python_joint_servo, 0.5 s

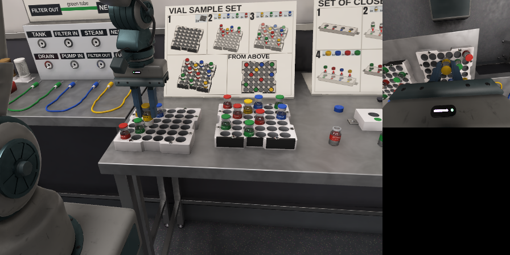R joints -3 17 -15 127 7 37 -18, 434 -68 103, 0 0 -100, -1 100 0, 22. Torso joints 551. Base. Camera -154 -304 426, 84 19 -51, 18 -98 -6
arm.servo_j([-0.047, 0.292, -0.258, 2.223, 0.127, 0.641, -0.308])
arm.gripper.move(0.022)
torso.move(0.551)
base.move(0.000, 0.000, 0.000)

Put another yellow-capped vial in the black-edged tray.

arm.servo_j([0.182, 0.363, -0.290, 2.065, 0.153, 0.736, -0.584])
arm.gripper.move(0.000)
